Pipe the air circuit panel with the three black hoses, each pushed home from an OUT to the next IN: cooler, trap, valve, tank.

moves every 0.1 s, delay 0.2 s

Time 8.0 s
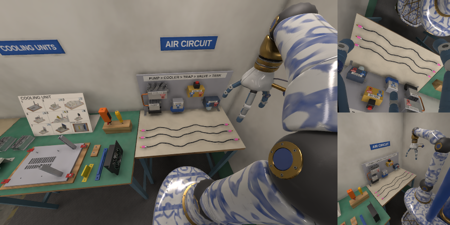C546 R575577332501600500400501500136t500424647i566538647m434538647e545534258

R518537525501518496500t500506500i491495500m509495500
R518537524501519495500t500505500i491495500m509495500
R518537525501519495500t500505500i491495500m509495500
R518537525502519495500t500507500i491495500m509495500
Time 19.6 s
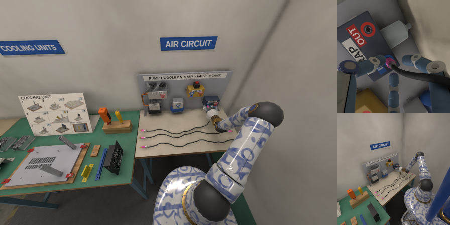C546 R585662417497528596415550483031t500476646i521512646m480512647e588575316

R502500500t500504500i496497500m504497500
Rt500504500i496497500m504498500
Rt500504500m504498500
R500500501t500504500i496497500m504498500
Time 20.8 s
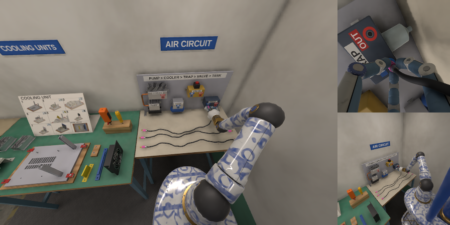C546 R586663418497528596415550483011t500487646i511506646m487508646e588575316

R498497516m529481477
R498498518m528480478
R498499519
R497500517
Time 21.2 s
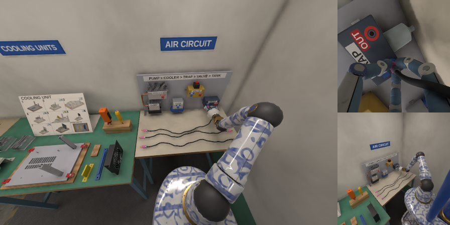C546 R586662420497528596415550483009t500490644i512504646m491512645e588575318

R498501512
R498502508
R498503502
R498503498t500517490i473495480
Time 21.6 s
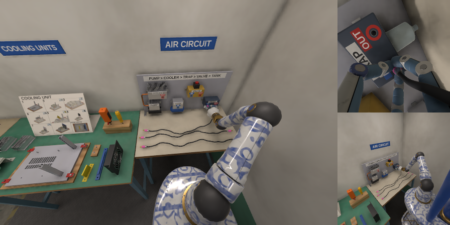C546 R586661422497528596415550484007t500493642i509495643m495516644e587575318

R499503495
R499503496
R499503497
hold
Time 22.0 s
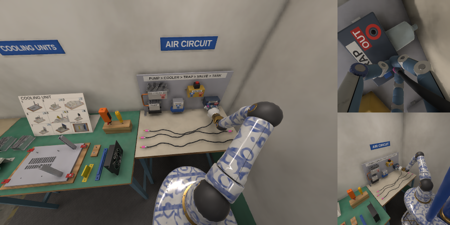C546 R586661420498527596415550484008t500492643i510494643m494515644e587575316

hold
Rt500516491i477493483m522480482
R499503498t500503497i490500493m510488491
R499503497t500488502i507510501m493498500
R500502496t500483503i514515503m486502502e503501497
R500501493497501499500t500483503i515517504m485503502e499494495
R500498490493503499500t500491502i511519503m486499502e491485495
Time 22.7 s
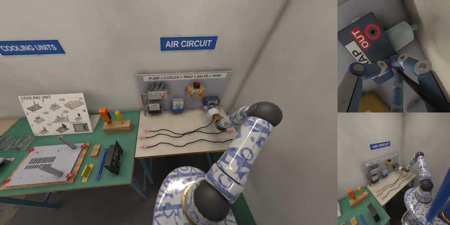C546 R586662420498528596415550484014t500486644i514496643m491514645e588575316

R500497484489506498500t500498501i506515502m494497501e482474494
R500493477486508496500e474467490
R496484472485504494500t500501500m501499500e470460482
R488474471486499493500i501500500
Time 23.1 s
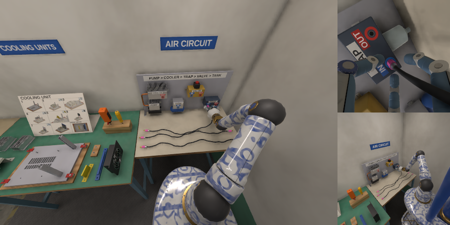C546 R586661414505539592415550483040t500474647i525518647m477513647e581565313

R474472477487496493500i500498500
R461477485487495493500i497495500
R452486490486493493500i496494500
R449495490486492494500
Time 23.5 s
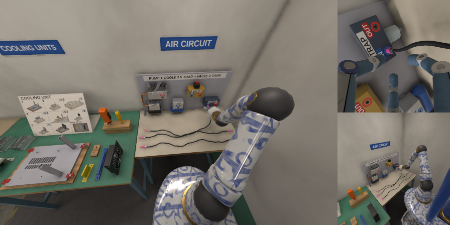C546 R580652403508554584420554474040t500474647i526520647m477513647e569551306

R449501490487492495500i498497499
R449505490487492496500i499498499
R449507489487492496500
R449508489488491497500
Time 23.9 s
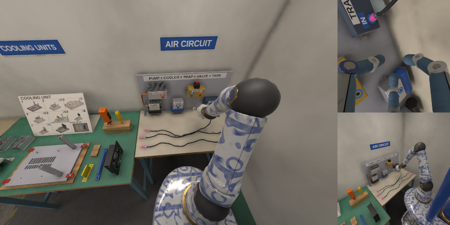C546 R559650398506569573429554455036t500474647i523514647m477513647e551544301

R449508490488490498500
R449508490488490498500
R450509490489490499500
R449509489489489500500
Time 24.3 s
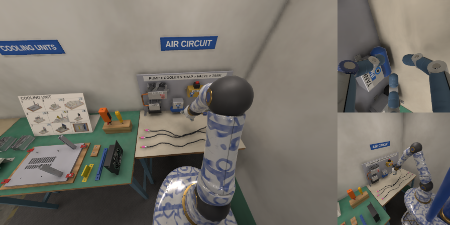C546 R533654392499582557440545434035t500474647i522513646m477513647e533543301

R450509489489489501500e484505505
R450509490490489501500e485506507
R449509490491488502500e490507510
R450509489491488503500
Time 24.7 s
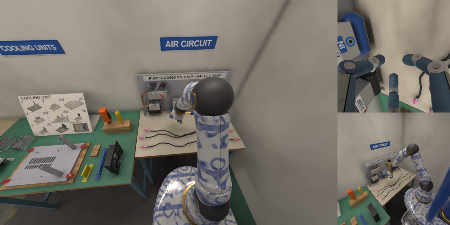C546 R513658387493589544450535421035t500474647i522513646m477513647e527544303

R450509489492488503500
R450509490492487504500
R450509490493487505500
R451509490494488506500
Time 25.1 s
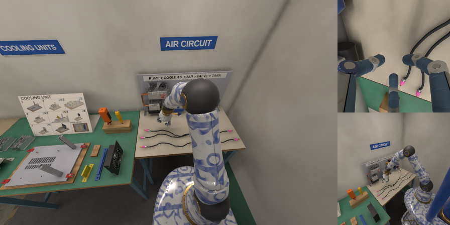C546 R488663381482594528467521408035t500474647i522513646m477513647e522549309

R457507491495489505500
R465506492496491505500
R476504495497493504500
R486503497499496503500
